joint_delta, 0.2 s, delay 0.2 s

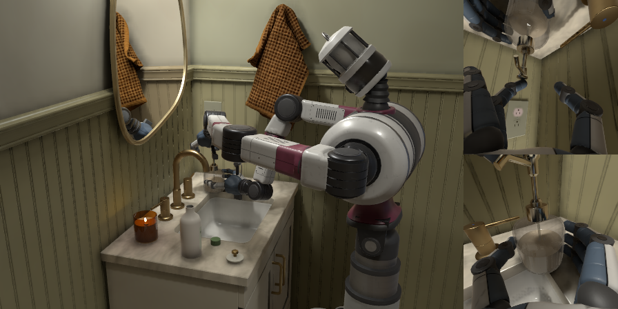R joints 105 -1 14 92 20 82 74, 714 -213 194, 96 -27 -7, -27 -96 0, 74, tips 0 -48 145, 23 43 146, 0 44 146, -23 44 146. L joints 96 -9 86 42 -92 -40 -82, 751 -192 316, 52 -53 -67, 71 70 0, 45, tips 0 32 145, 23 -98 133, 0 -31 147, -23 -98 133. Torso joints 217. Camera -231 1289 851, 48 -82 -30, -86 -50 0

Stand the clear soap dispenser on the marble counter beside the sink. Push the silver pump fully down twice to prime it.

R500500500499500498499485t500536493i500478497m500478497r500479497 L482497485493499520497501t500500500i500495495m500500500r500495495
